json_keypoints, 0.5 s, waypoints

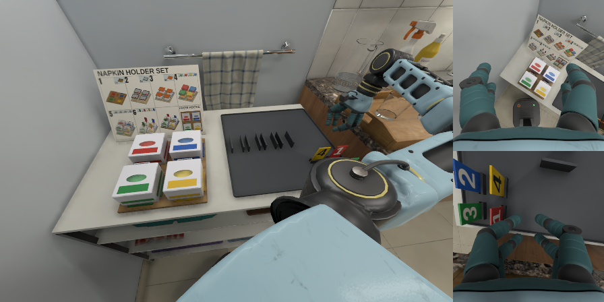R 175 -683 125, 10 20 -97, 90 -43 0, 19, tips 18 -18 131, 19 18 131, -19 18 131, -19 -18 131. L 443 27 611, 64 -7 -77, -4 -100 6, 112, tips 19 66 131, 19 -66 131, -19 -66 131, -19 66 131. Base. Head -41 49. Camera 108 -57 505, 50 -43 -75, -66 -75 0
{"right": {"points": [163.0, -707.2, 241.7, 157.1, -674.4, 124.8, 192.6, -691.1, 124.9], "thumb": [18.5, -17.6, 131.1], "index": [18.6, 17.8, 131.1], "middle": [-18.6, 17.7, 131.2], "ring": [-18.6, -17.9, 131.1]}, "left": {"points": [366.7, 34.8, 703.3, 440.7, -38.7, 614.8, 445.5, 92.7, 607.5], "thumb": [18.6, 66.1, 131.0], "index": [18.6, -66.1, 131.0], "middle": [-18.6, -66.1, 131.0], "ring": [-18.6, 66.1, 131.0]}, "base": [0.0, 0.0, 0.000], "head": [-0.721, 0.850]}

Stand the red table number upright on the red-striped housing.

{"right": {"points": [165.3, -703.0, 244.7, 158.8, -670.7, 127.6, 194.8, -687.7, 127.7], "thumb": [18.5, -17.3, 131.2], "index": [18.6, 18.2, 131.2], "middle": [-18.6, 18.1, 131.3], "ring": [-18.6, -17.7, 131.2]}, "left": {"points": [370.1, 41.7, 701.8, 444.1, -32.1, 613.5, 448.8, 99.2, 605.7]}, "base": [45.6, 55.7, -0.161]}
